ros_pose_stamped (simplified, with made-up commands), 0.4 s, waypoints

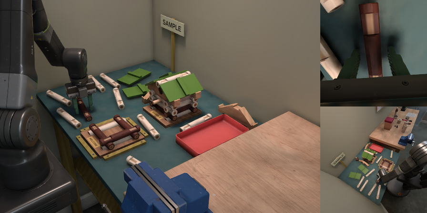R 378 228 17, 0 0 -100, 98 -21 0, 47. Base. Camera -93 -884 743, 52 67 -52, 79 -62 -1
pose: {position: {x: 0.3777, y: 0.2280, z: 0.0166}, orientation: {x: 0.779, y: 0.628, z: 0.001, w: 0.001}}
gripper: {position: 0.0465}
base: {forward: 0.0000, left: 0.0000, turn_left: 0.000}

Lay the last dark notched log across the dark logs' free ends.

pose: {position: {x: 0.3777, y: 0.2280, z: 0.0166}, orientation: {x: 0.779, y: 0.627, z: 0.001, w: 0.001}}
gripper: {position: 0.0005}
base: {forward: 0.0000, left: 0.0001, turn_left: 0.000}
